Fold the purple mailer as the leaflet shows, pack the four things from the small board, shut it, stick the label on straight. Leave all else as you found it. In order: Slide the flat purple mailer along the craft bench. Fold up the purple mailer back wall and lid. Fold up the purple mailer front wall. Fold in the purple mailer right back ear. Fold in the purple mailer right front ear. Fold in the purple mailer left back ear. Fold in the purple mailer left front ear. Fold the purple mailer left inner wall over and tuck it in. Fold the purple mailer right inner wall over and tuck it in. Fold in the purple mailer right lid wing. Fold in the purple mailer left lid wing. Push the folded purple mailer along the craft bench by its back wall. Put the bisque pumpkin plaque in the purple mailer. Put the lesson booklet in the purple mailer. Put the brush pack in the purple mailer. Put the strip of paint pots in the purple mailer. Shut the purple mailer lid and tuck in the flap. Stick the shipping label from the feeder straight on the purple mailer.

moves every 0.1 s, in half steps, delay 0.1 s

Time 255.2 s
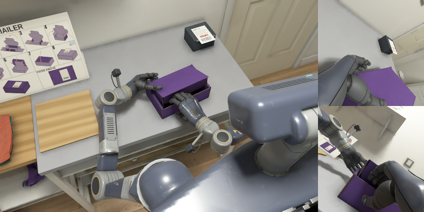C556 R511710392455565561462424552038t515519625i521574625m503571625r488575622l472577609e613704386 L493705420598516510515464408096t521506624i521394624m503394626r487393621l472397603e453710314

R547472480497514497500 L509510488520500510500t488502499l500499499
R547468506497514497500m500500499 L504506491518498509500
R537478538m499497499 L503508493516500508500
R522496558e550464515 L502506494514500508500
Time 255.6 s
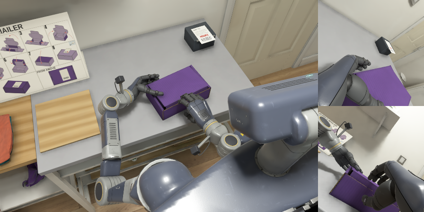C556 R521705389462567564465426557041t515519625i521574625m505578626r488575622l472577609e614706384 L495708417597521513517479404096t513506623i521394624m503394626r487393621l472396602e456714310

R512516556m500498500e545466511 Lt497501499
R507532542e533480502 L501500496
R503532520e518492498 L501500496502500501500t498501500
R500524504 Lt499501500
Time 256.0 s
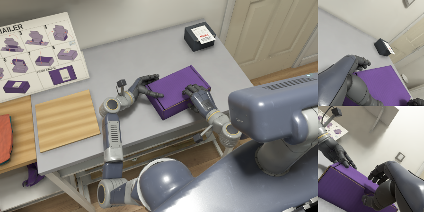C556 R524708400462567564466426558040t515519624i521574625m504575625r488575622l472577609e623700386 L495709417596523514518485403096t513506623i521394624m503394626r487393621l472396602e457715309

R501522498
R501520498 Lt499501499
R501514498 Lt500502500
Lt502505500
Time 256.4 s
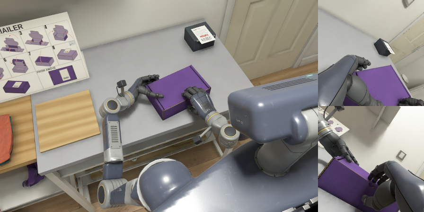C556 R524713401462567564466426557040t515519624i521575625m504575625r488575622l472577609e625700385 L495709417596524514518486403096t512507623i521394624m503394626r487393621l472396602e458716309

Lt503505500
Rm500498500
Rm500497500
Ri500498500
hold
Rm499496500
Rm499496499
Ri500498499
R502504501m500496499
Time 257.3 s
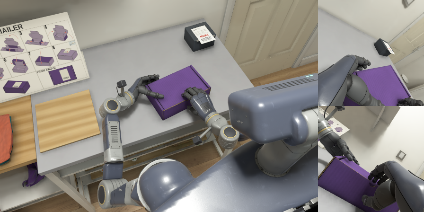C556 R524713401462566565466425557040t515519624i521575625m504576625r488575622l472577609e625701385 L495709417596523514518486403096t515512623i521394624m503394626r487393621l472396602e458716309

hold
Ri500498500m500495500
hold
hold
Rm500495499
hold
hold
Rm500494499
hold
hold
hold
hold
hold
hold
hold
Rm500493498
hold
hold
hold
hold
hold
hold
Rm500493499
hold
Ri500498501m500492499
hold
hold
Rm500492498
Ri500499499
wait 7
Ri499500500m500492498
R503486499m500492497 L490486503501502503500t500487501i500512501m501507499r500508500l501505503
